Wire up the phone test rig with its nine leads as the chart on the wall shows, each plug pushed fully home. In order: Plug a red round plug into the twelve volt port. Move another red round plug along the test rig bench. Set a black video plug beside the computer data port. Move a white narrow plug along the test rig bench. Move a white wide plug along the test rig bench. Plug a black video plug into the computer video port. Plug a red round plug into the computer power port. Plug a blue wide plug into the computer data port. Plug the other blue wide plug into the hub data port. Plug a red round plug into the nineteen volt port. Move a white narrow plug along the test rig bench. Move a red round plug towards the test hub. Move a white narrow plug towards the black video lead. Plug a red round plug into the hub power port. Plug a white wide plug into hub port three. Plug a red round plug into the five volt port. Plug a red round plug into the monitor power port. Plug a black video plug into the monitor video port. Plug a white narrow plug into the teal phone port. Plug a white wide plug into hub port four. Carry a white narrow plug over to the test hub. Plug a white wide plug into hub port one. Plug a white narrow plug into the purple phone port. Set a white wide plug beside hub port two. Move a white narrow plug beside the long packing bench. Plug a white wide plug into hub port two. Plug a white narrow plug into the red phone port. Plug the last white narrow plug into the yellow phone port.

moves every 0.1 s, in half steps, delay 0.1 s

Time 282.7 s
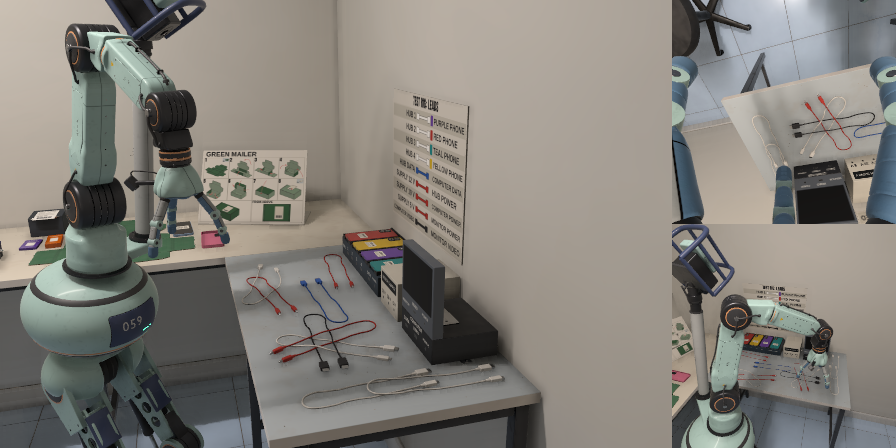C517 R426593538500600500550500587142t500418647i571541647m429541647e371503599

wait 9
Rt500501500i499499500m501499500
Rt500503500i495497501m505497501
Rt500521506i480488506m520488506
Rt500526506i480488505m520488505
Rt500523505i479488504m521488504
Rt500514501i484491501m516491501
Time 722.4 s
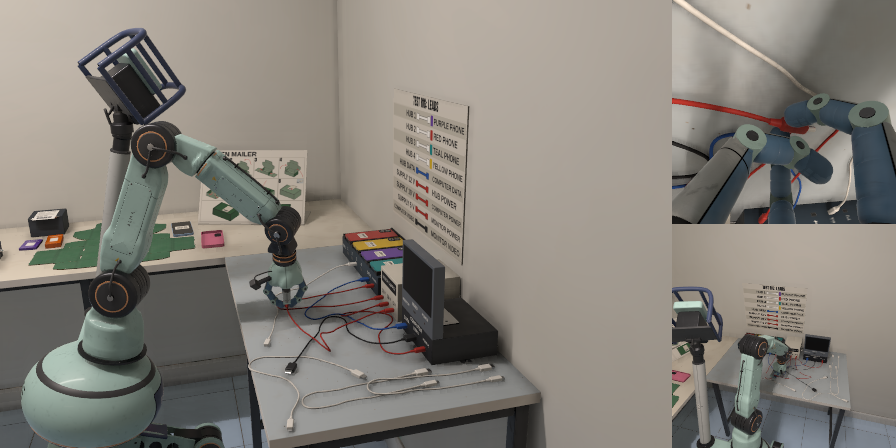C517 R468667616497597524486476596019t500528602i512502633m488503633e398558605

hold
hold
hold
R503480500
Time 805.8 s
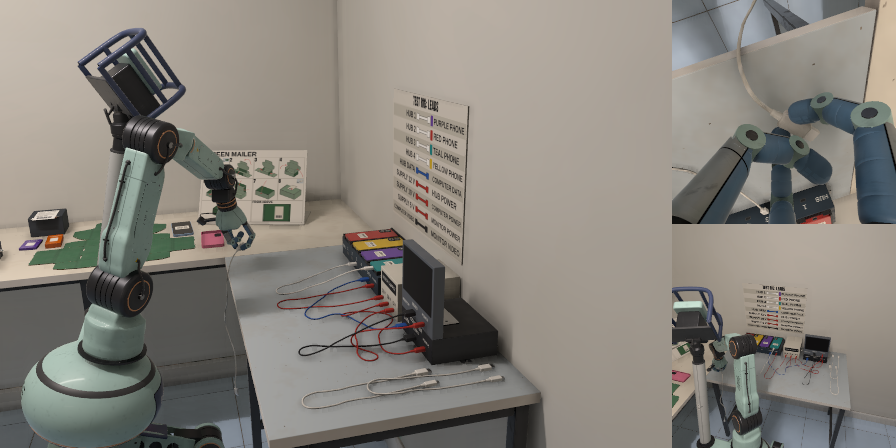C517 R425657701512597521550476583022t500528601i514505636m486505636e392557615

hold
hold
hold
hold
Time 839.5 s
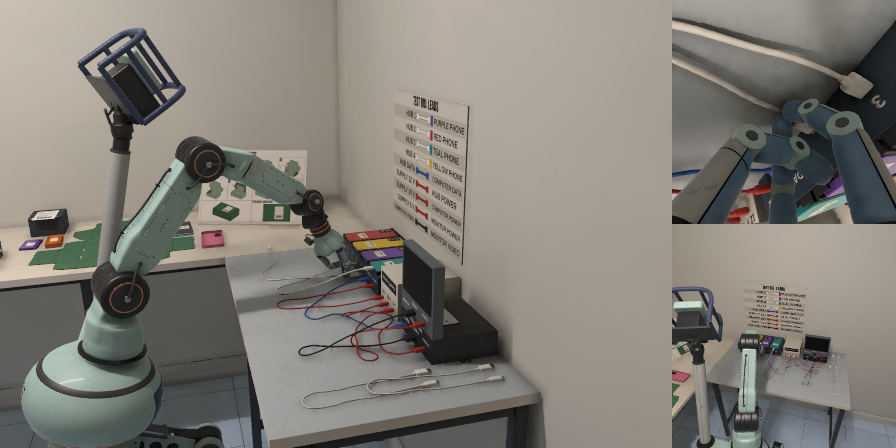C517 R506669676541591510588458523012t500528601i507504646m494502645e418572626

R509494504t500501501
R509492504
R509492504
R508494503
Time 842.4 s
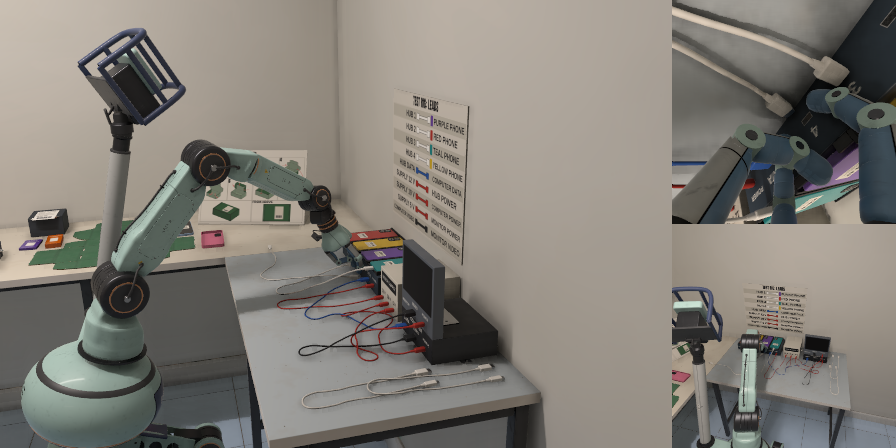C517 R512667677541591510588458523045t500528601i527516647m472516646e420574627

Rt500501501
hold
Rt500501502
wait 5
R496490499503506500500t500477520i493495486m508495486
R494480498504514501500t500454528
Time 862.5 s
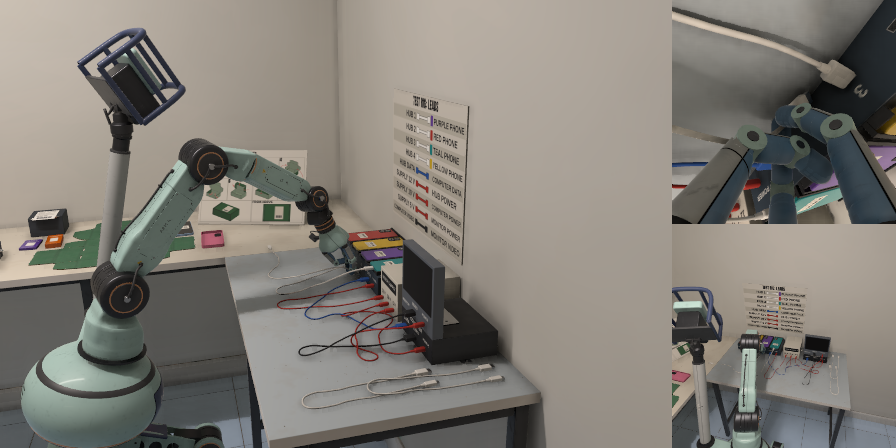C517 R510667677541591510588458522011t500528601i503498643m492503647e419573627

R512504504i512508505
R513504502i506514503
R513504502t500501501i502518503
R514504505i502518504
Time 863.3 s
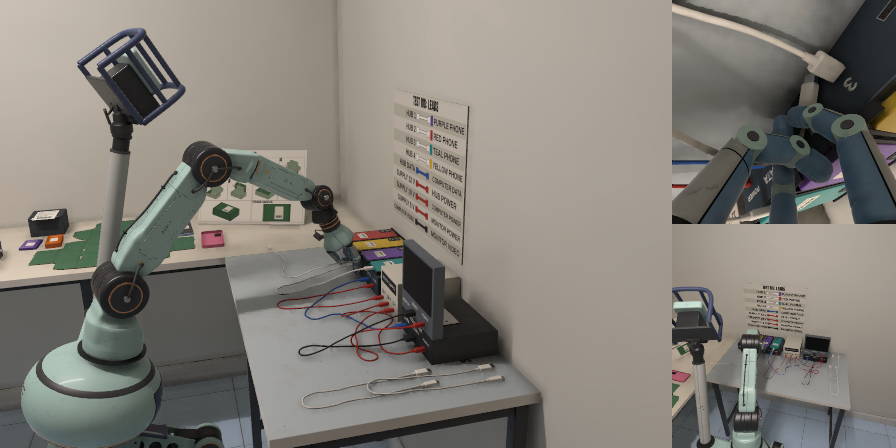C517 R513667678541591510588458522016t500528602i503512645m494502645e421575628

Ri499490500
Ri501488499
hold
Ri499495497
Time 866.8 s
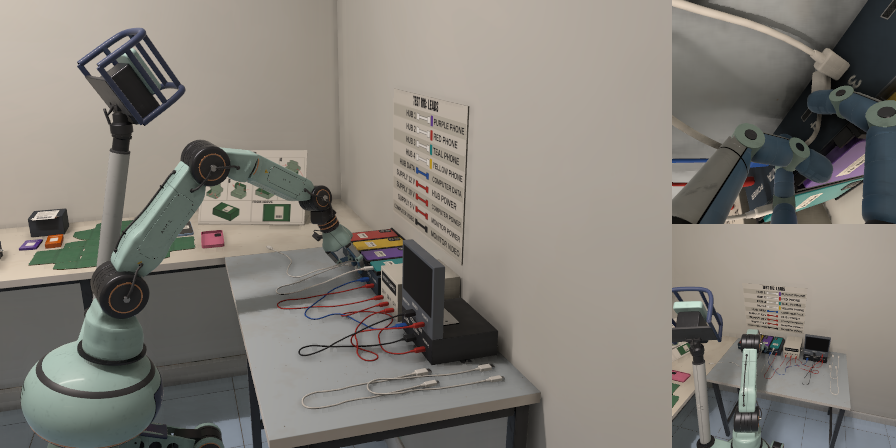C517 R513666677541590511588457522045t500529603i527515642m473516647e421574627

Ri511507504m515491495
Rm516491493
Ri510507504m513492495
Rm512493495
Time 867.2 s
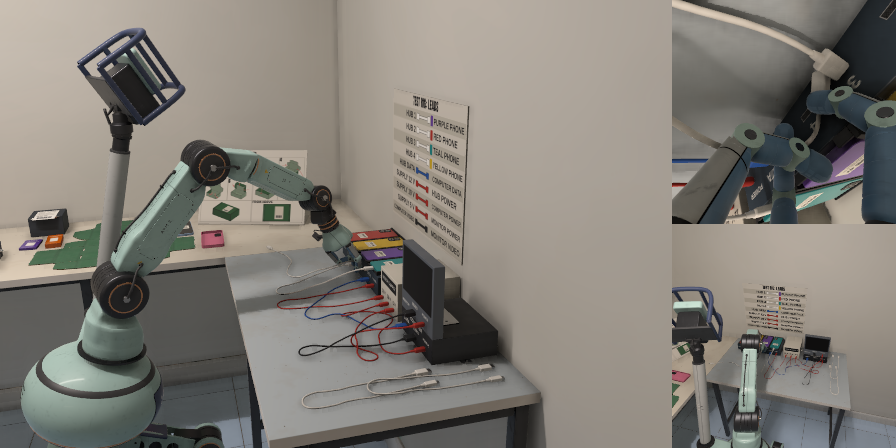C517 R513666677541590511588457522030t500529603i526514643m491506642e421574627

Ri511508504m512493494
Ri512508504
Ri513509504
Ri514510504
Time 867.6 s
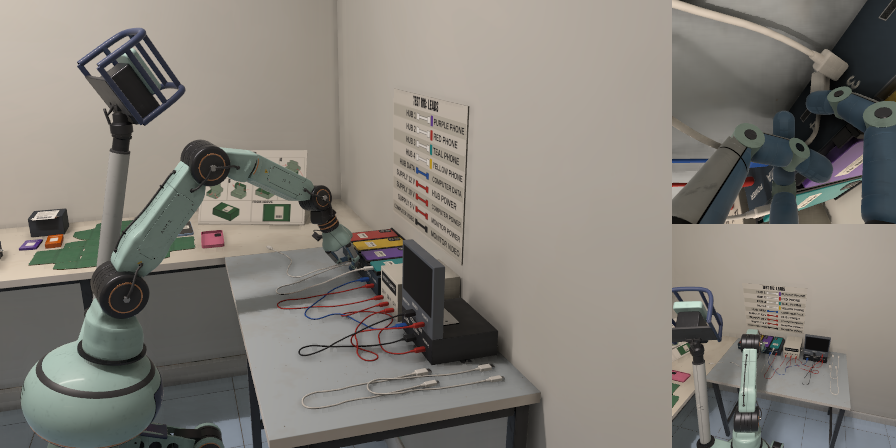C517 R512666677541590511588457522025t500529603i526514643m503498636e421574627

Ri515510503
Ri516511503
hold
Ri492496502
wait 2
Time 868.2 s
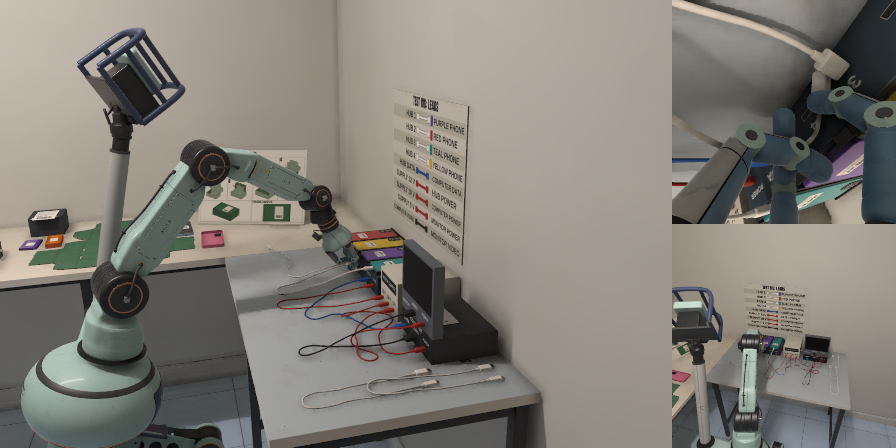C517 R513666677541590511588457522024t500529603i523513644m504497636e421574627

Rt500499498i496499501
Ri497499501
Ri496498501
hold
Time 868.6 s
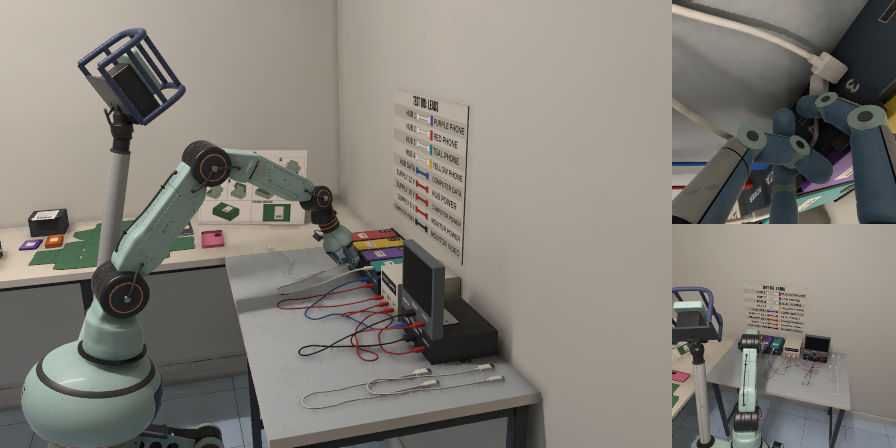C517 R513667677541591510588458522019t500528601i517510645m504497636e421575628

hold
hold
Rt500501501
Rt500501502
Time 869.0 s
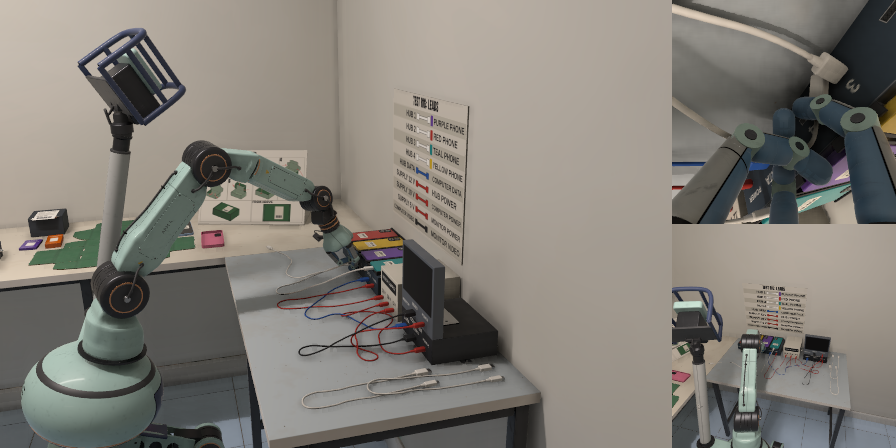C517 R513667677541591510588458522017t500528601i514509646m504497636e421575628

hold
hold
Rt500499498
R500496497
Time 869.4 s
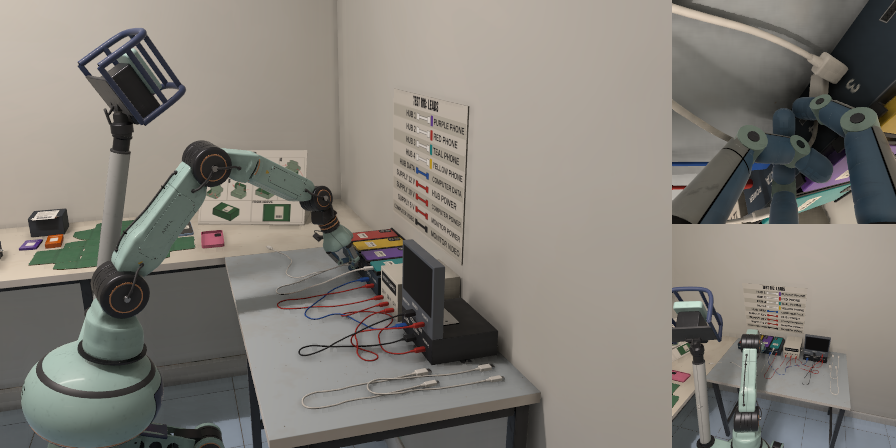C517 R513667677541591510588458522018t500529602i514509646m504497636e421575628

R499488494
R498476486
R496464482
R494458481t500500501
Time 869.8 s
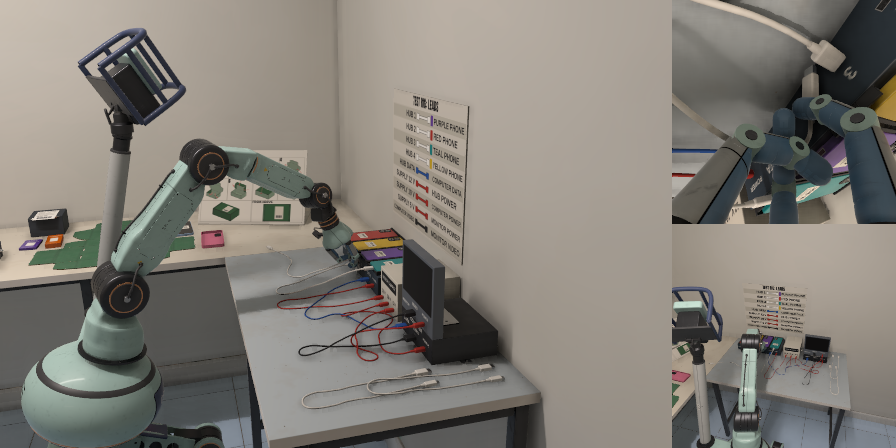C517 R513663675541591510588457522017t500528600i514509646m504497636e420573626

R490454483
R483456486t500501502
R475460487
R467470488
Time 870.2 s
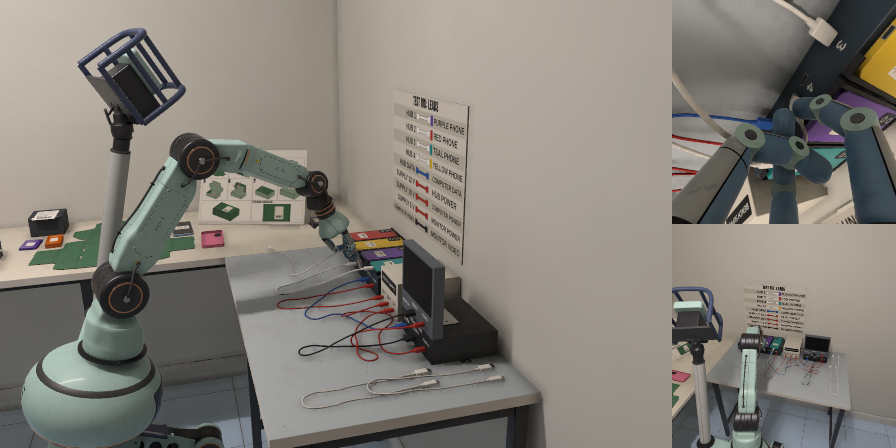C517 R509652672541590511588457522017t500528602i514509646m504497636e413567622

R459484488t500500498
R461492489t500499498
R470496493
R483498496
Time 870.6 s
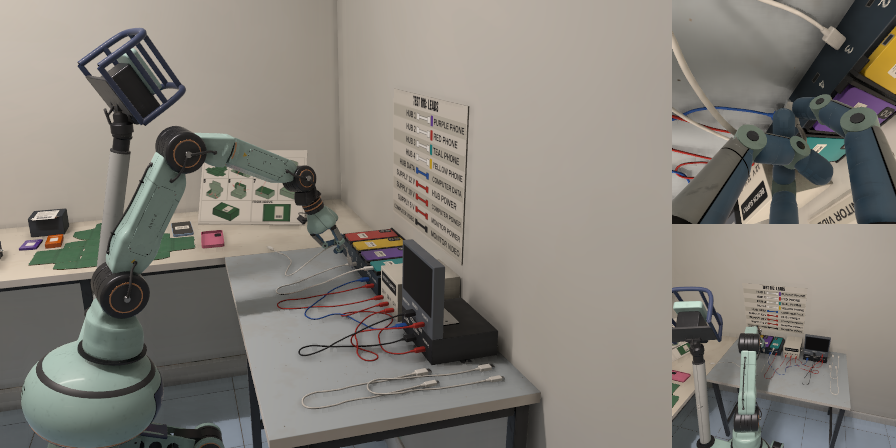C517 R501650669541590510588457522017t500528600i514509646m504497636e407563618

hold
Rt500500501
hold
Rt500501502
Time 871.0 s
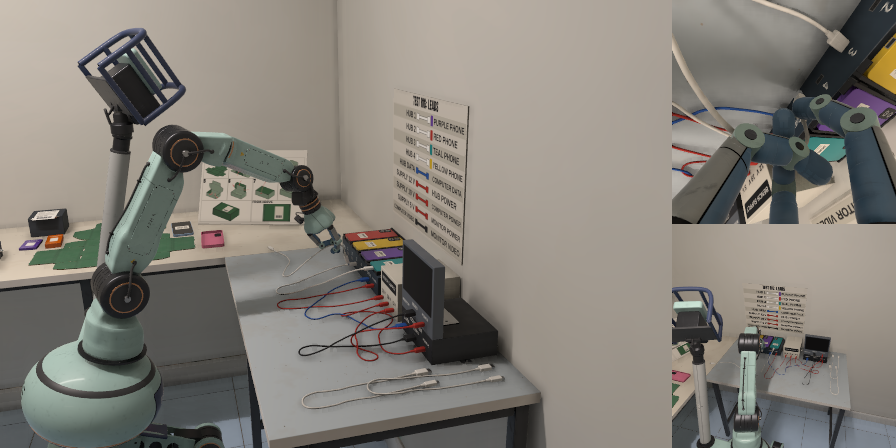C517 R500650669541591510588458522017t500528601i514509646m504497636e407563618

hold
hold
Rt500500498
Rt500499498
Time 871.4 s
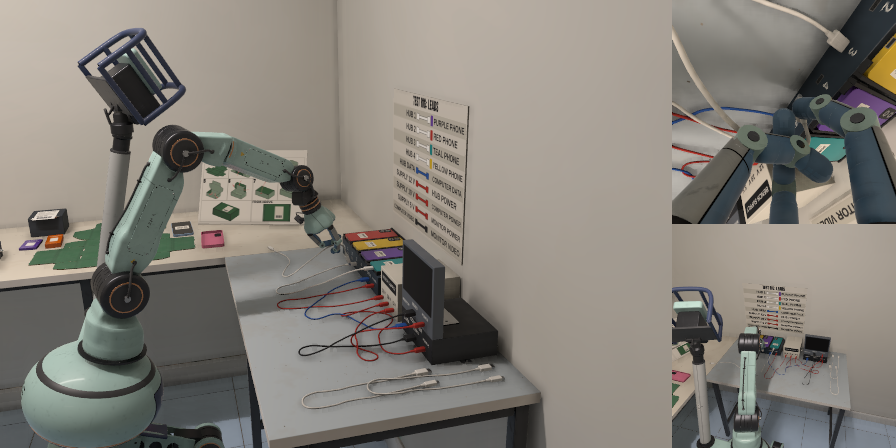C517 R500650669541591510588458522018t500529602i514509646m504497636e407563618

hold
hold
hold
Rt500500501
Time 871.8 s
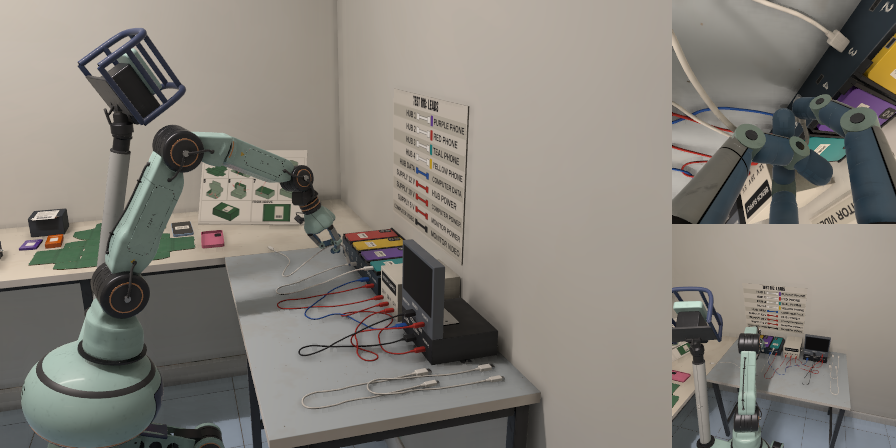C517 R500650669541591510588458522017t500528600i514509646m504497636e407563618

hold
R496504499t500501502
R491510499
R483520496
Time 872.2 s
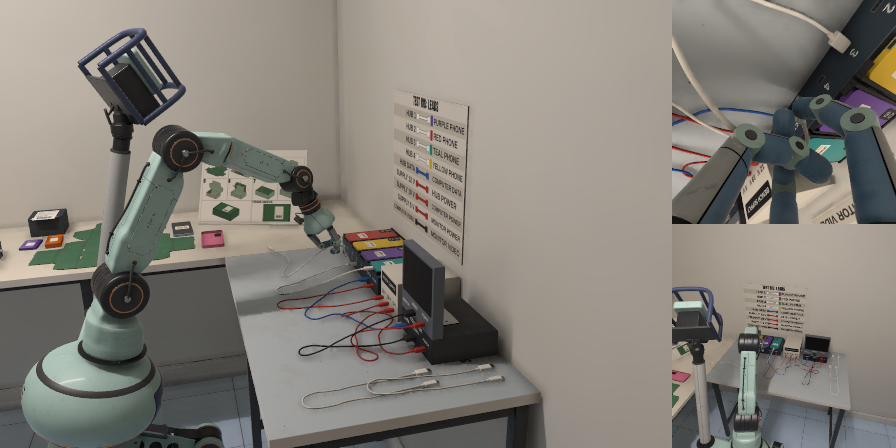C517 R499651669541591510588458522017t500528602i514509646m504497636e406563618

R474532491t500499498
R468538490
R467538488
R464536489
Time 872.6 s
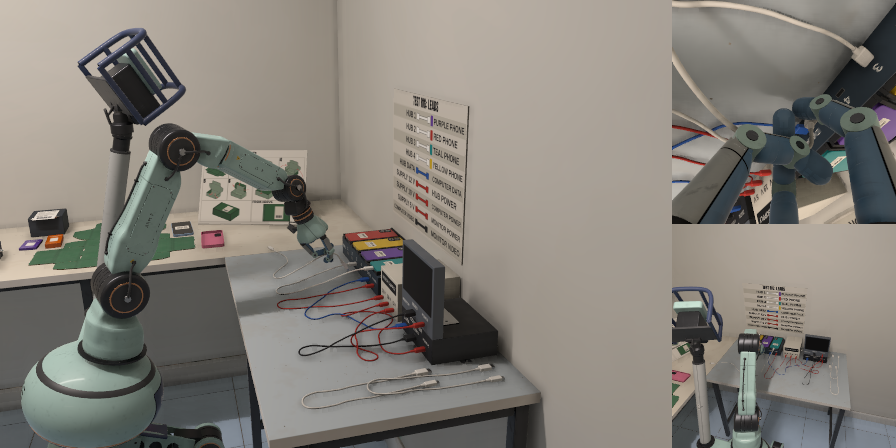C517 R493659667541591510588457522017t500528600i514509646m504497636e404562617

R464532489
R462532488
R460532486t500501502
R459530488
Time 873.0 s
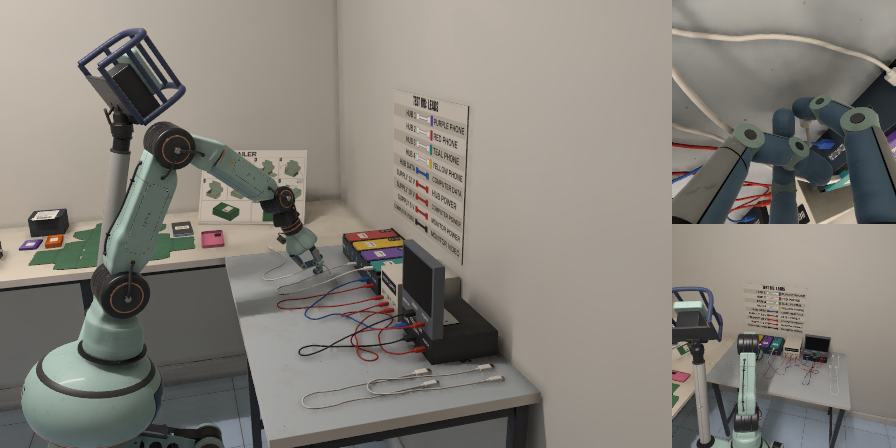C517 R485666664541590510588457522017t500528601i514509646m504497636e402560615

R462526488
R467524488
R474518491t500499498
R485510497
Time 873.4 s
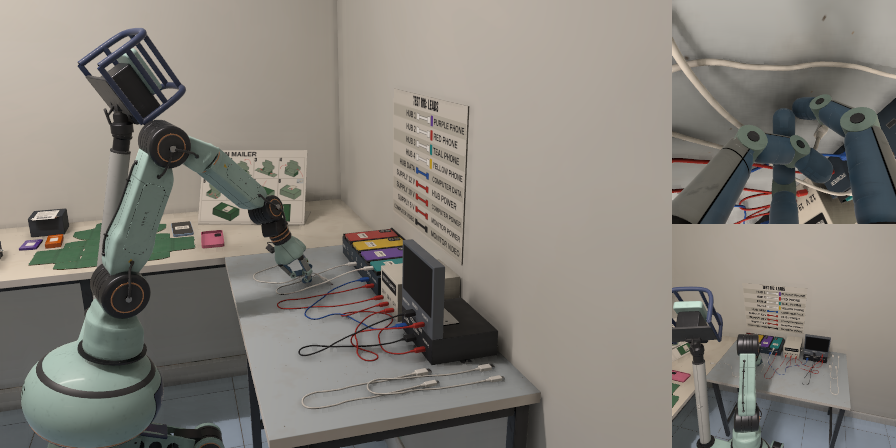C517 R478671662541590510588457522017t500528602i514509646m504497636e399559614

R494504498
hold
hold
Rt500500501
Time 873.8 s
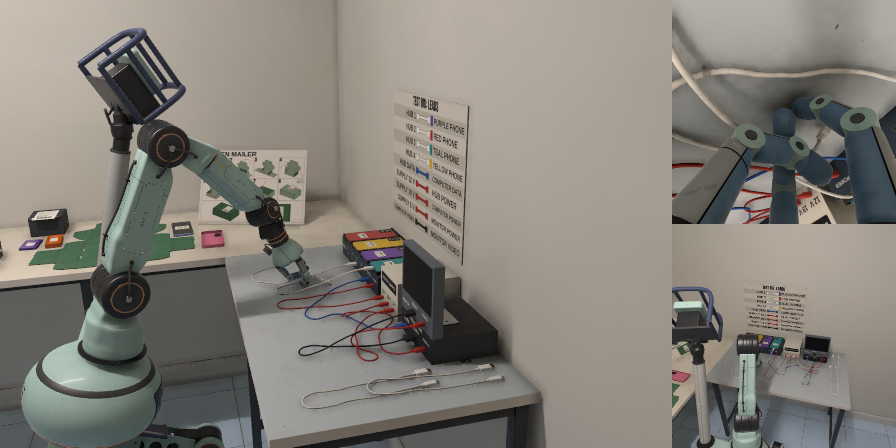C517 R477671662541590510588457522017t500528600i514509646m504497636e399559614

hold
Rt500501502
hold
Ri512507502m485509510
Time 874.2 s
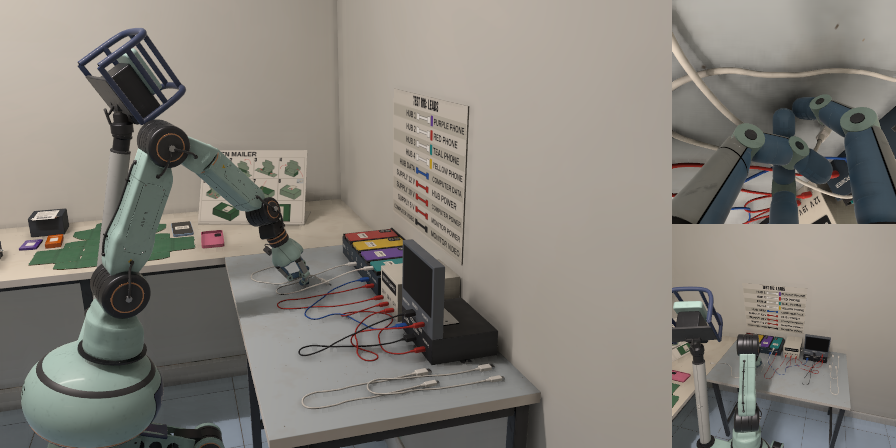C517 R477671662541591510588458522017t500528602i514509646m504497636e399559614

Rt500500498i511506501m488507506
Ri511506501m488507505
Ri506503500m489506503
Rm488507503
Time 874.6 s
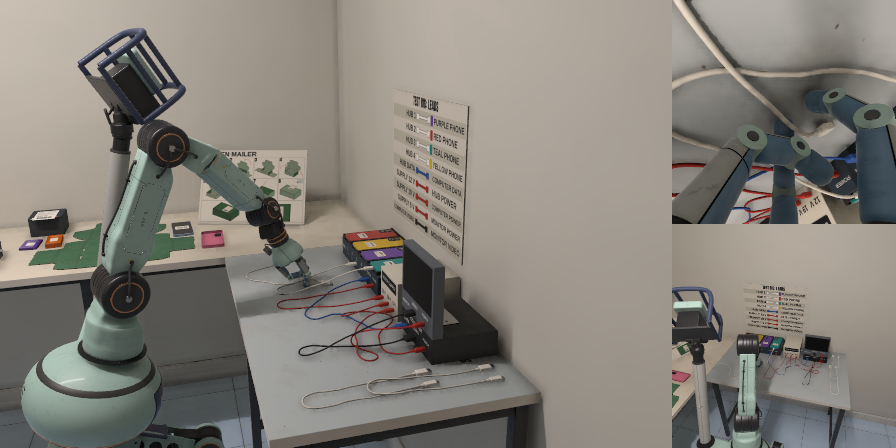C517 R477671662541591510588458522031t500528600i526515647m490506643e399559614

Rm488507503
Rt500500501m488507502
Rt500500502m490506502
Rm493504501
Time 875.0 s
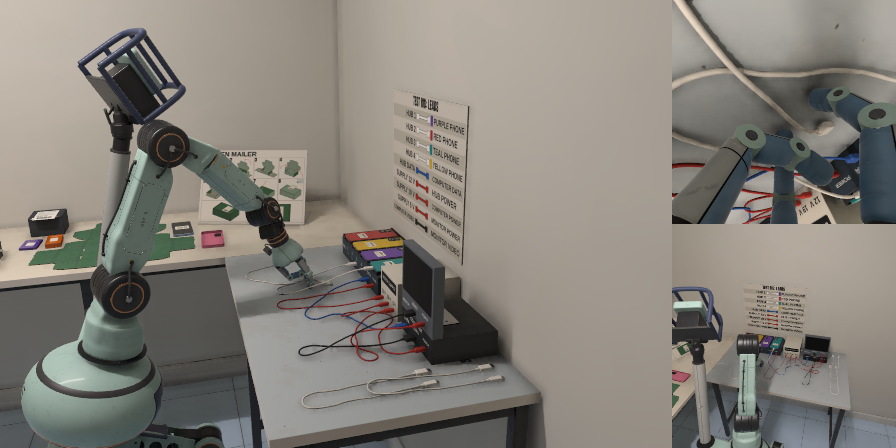C517 R477671662541591510588458522043t500528601i527516647m476514646e399559614

hold
hold
R500480500t500477521i495497487m505497487
R503456500499502502500t500451530
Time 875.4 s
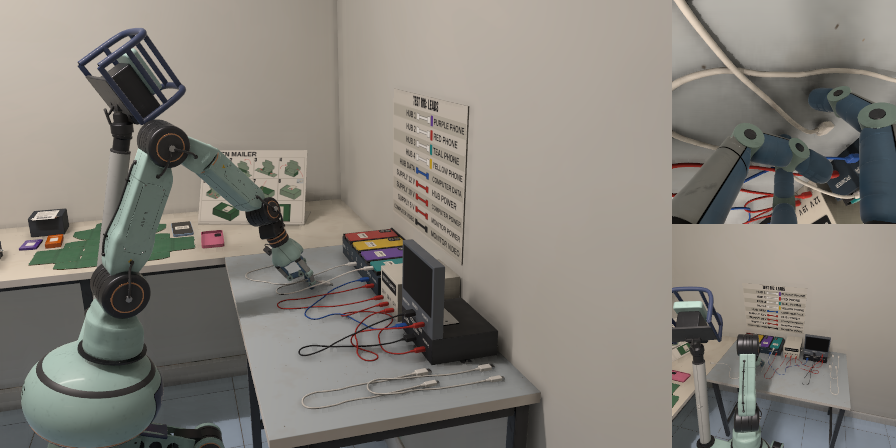C517 R477670662541591510588458522039t500524608i525515644m474515644e398559613

R514436500494506518500t500457524i496497489m504497489
R529430501492510539500t500471511
R552458503491512550500t500487503
R570490501491512550500t500493502i500500499
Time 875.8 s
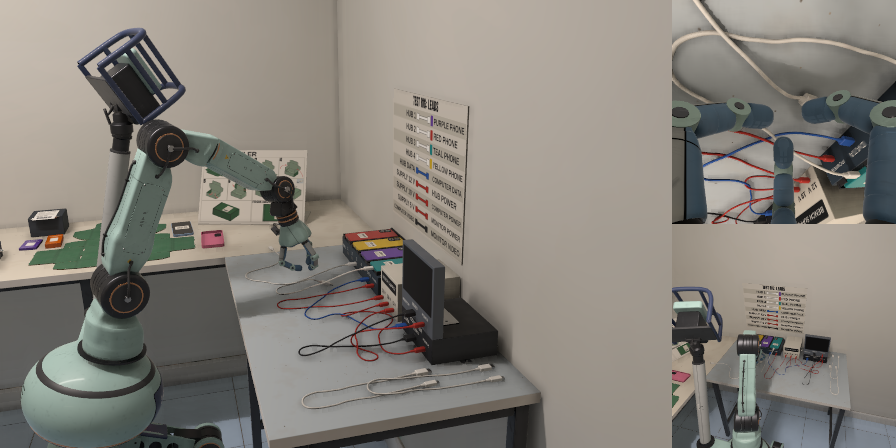C517 R482657661519598504596480517031t500478633i521512633m479512633e404561616

R564508499494510540500
R548508498496506527500t500500499
R525504496
R508502499500502503500
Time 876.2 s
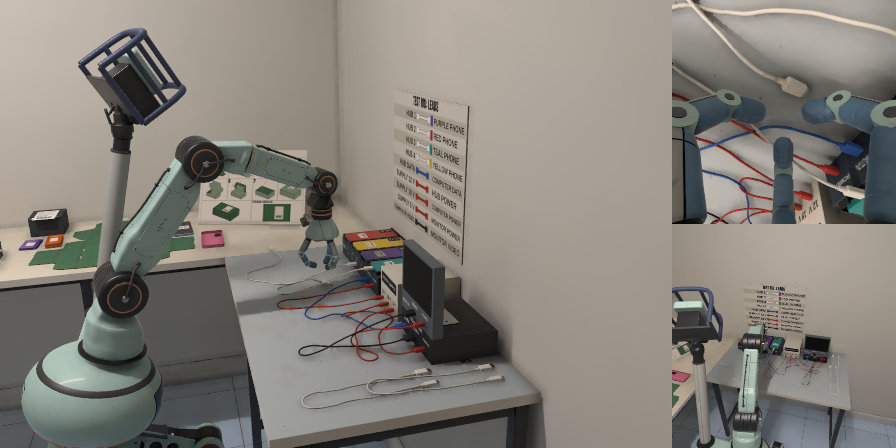C517 R492658661498600500599502513033t500476633i521512633m479512633e419572622

hold
hold
Rt500507502
Rt500508507
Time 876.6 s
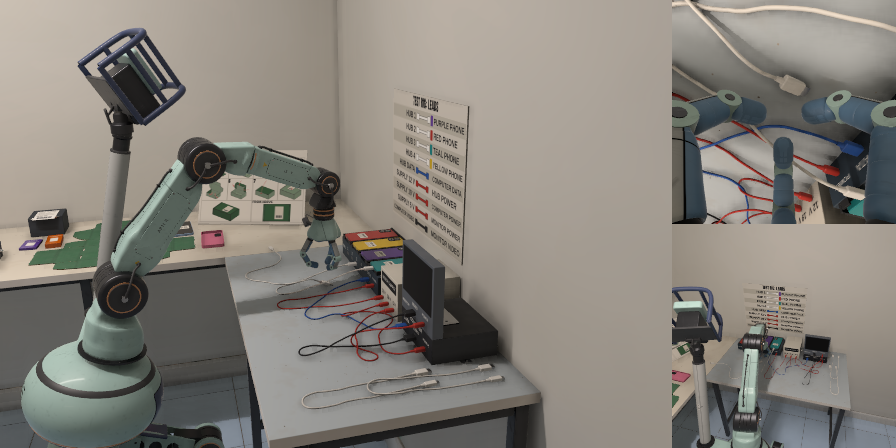C517 R492658661498600500599502512032t500477633i521512633m479512633e419572622

Rt500514500
Rt500520490
Rt500520489
Rt500519487
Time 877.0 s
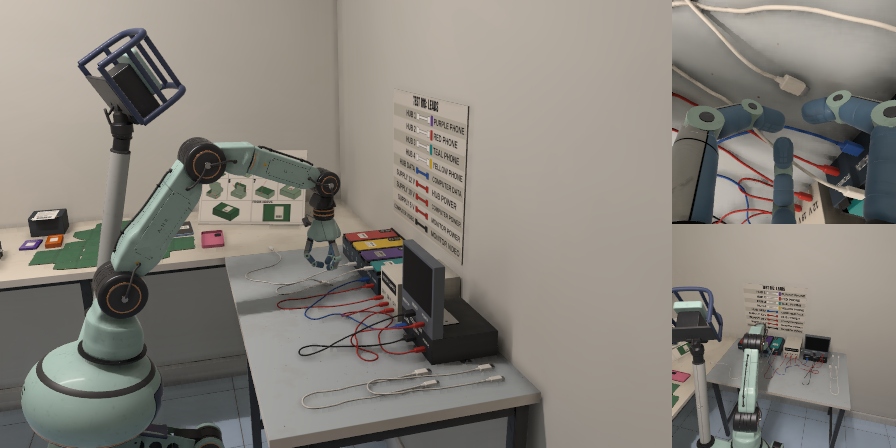C517 R492658661498600500599501512017t500499628i521512633m479512633e419572622

Rt500517485
Rt500516484
Rt500514484
Rt500512486
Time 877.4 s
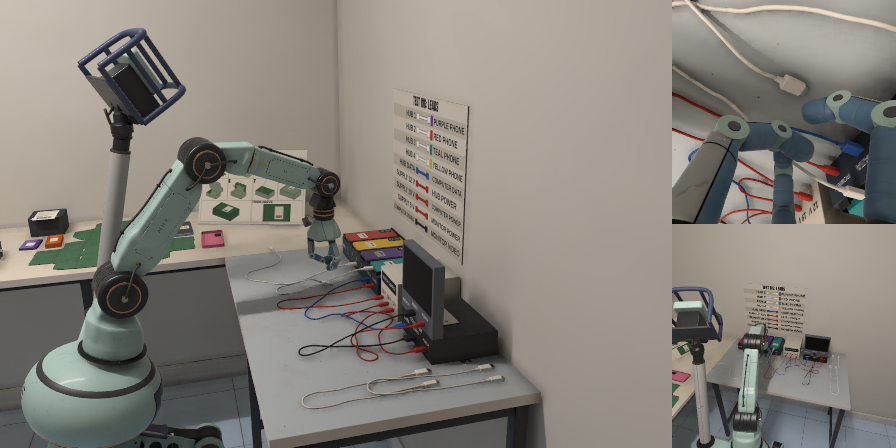C517 R492658661499600500599501512030t500520609i521512633m479512633e419572622

hold
hold
R499510502499498494500
R496522502500496490500t500501500
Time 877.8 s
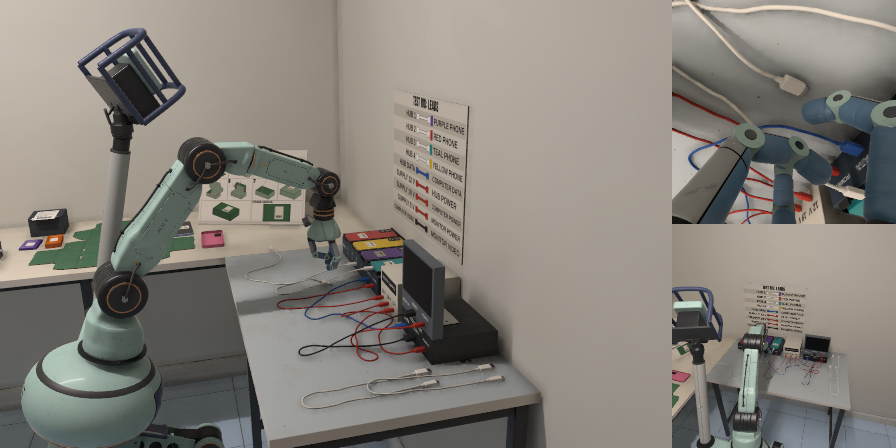C517 R492659661500600500599500513035t500528600i521512633m479512633e419571622

R489534505502494480500t500501501
R487544505504492471500t500501502
R487550505504492471500
R490548503505494476500t500500501
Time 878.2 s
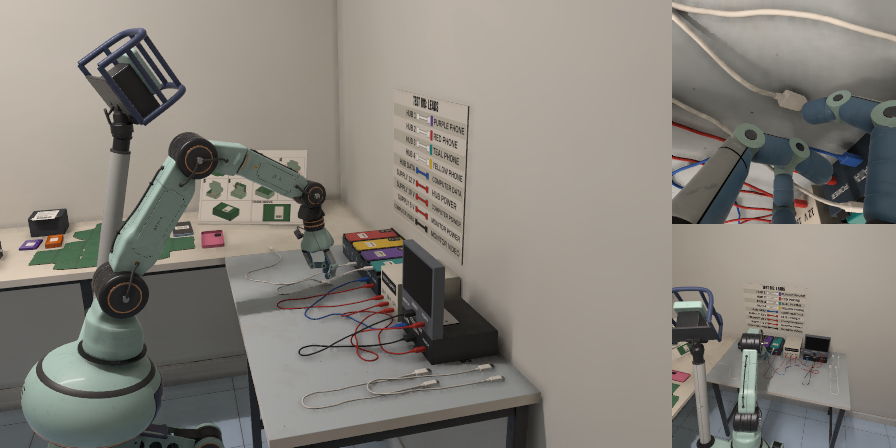C517 R490667662515599502597485517036t500529602i521512633m479512633e415568621

R493538503503496485500
R497524500
R500516500
R501512498
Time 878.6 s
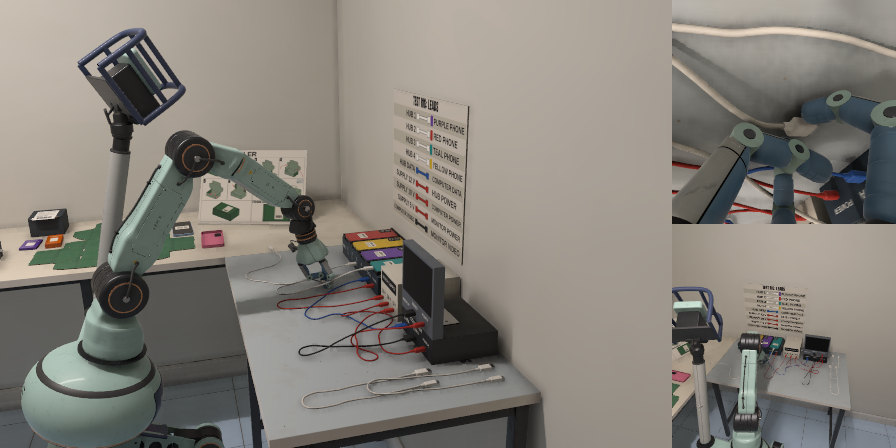C517 R490675663524597504595476519035t500529603i521512633m479512633e413567621

hold
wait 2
R499502502
R496500502
hold
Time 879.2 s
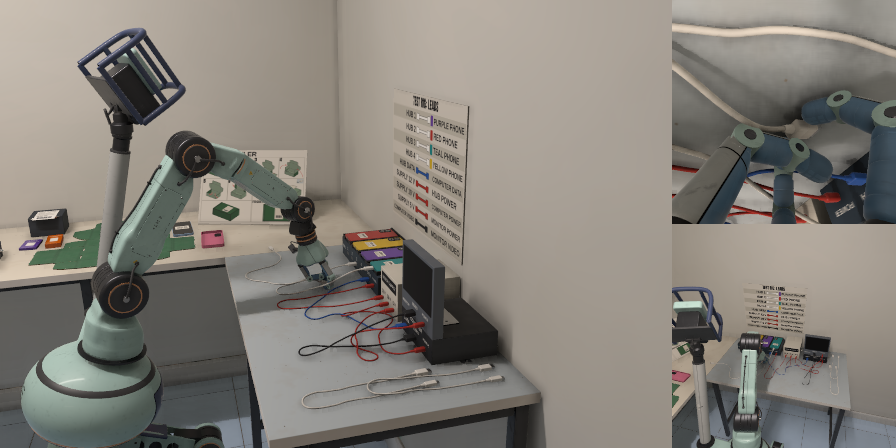C517 R490675663524597504595475519035t500529602i521512632m479512632e413567621

R499500502
R500500500
hold
Ri493496503m507496503
Ri493496502m507496502
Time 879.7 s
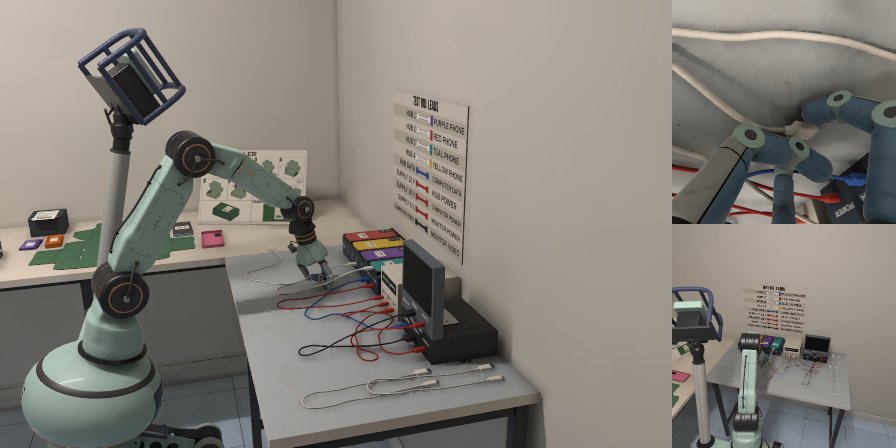C517 R489675663524597504595476519036t500529603i521512633m479512633e413567621

Ri492496501m507496502
Ri491495499m508496500
Ri491494498m511494495
Ri490494496m511494494
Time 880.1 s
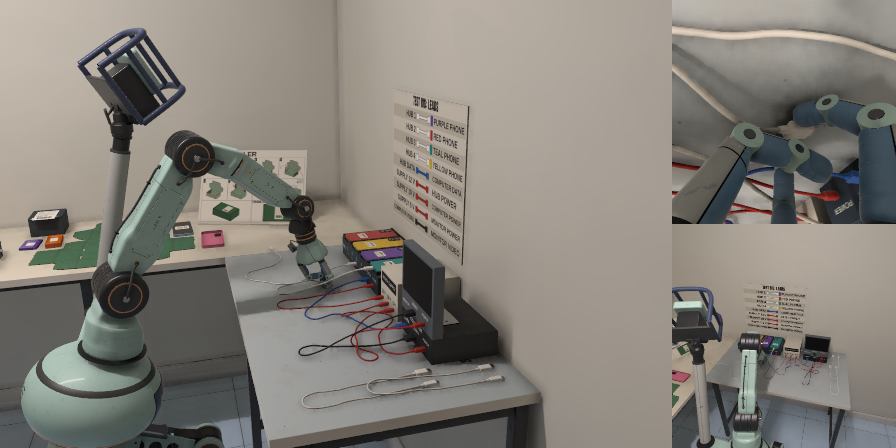C517 R490674663524597504595475519024t500529603i514508635m486508635e413567621

hold
Rt500500499m510498495
Ri492498497
hold
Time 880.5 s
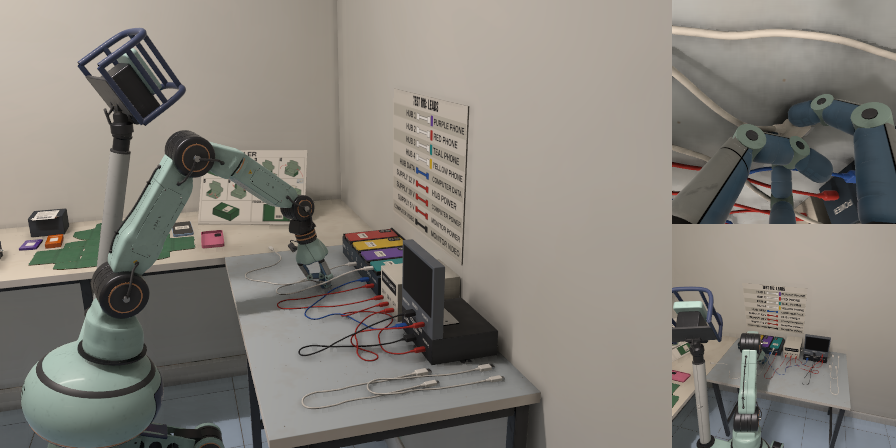C517 R490674663524597504595475519022t500529602i513505634m486505634e413567621

Rt500500501
hold
hold
R500494500
R501482498
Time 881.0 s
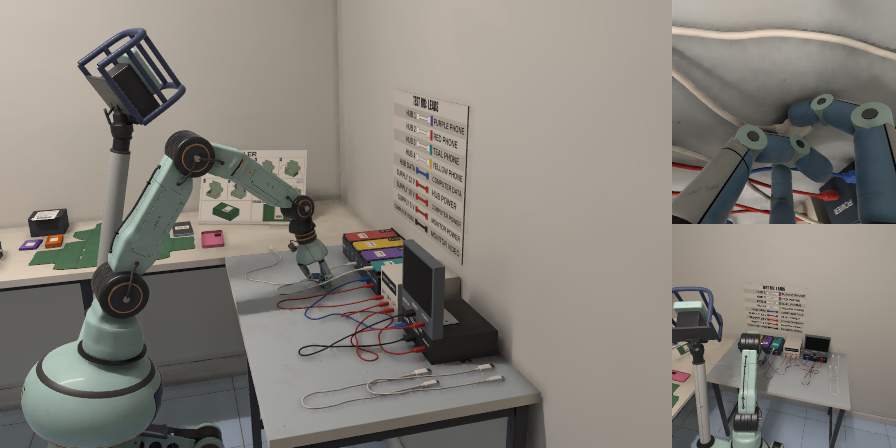C517 R489674663524597504595476519022t500528603i513505634m486505634e413567621

R503470500t500499497
R500462500t500499498
R500466500
R500478500
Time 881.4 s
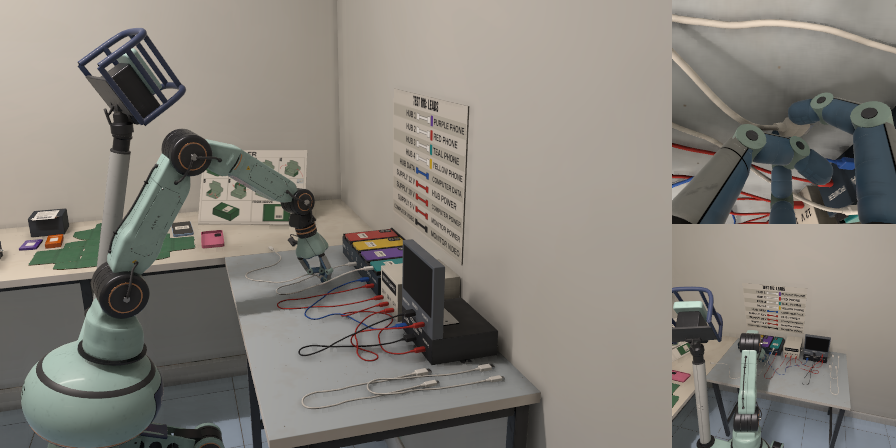C517 R490668663524597504595476519022t500528601i514505635m487505634e411565620

Rt500500501
hold
hold
R500484500
